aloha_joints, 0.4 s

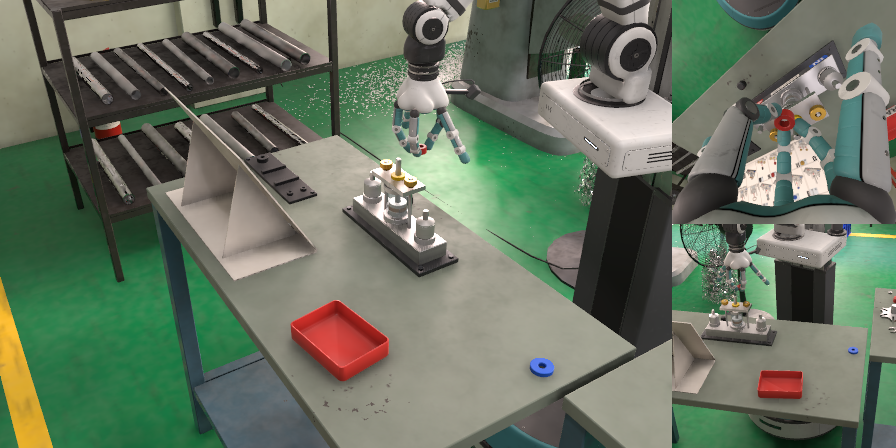R joints -3 10 123 0 46 -15, 481 22 208, 0 0 -100, 95 31 0, 22, tips 0 -18 147, 101 -33 139, 11 16 147, -11 16 148, -97 -32 141. Torso joints 752. Base. Camera 906 1274 857, -16 -83 -54, -98 21 -3
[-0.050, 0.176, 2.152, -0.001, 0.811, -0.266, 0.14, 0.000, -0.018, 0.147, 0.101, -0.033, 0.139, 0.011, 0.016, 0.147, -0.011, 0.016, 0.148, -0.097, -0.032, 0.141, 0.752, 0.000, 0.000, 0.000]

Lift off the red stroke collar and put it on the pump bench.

[-0.042, 0.270, 2.323, -0.002, 0.549, -0.273, 0.04, 0.000, -0.013, 0.145, 0.104, -0.034, 0.136, 0.009, 0.013, 0.145, -0.008, 0.010, 0.145, -0.098, -0.032, 0.141, 0.752, 0.000, 0.000, 0.000]
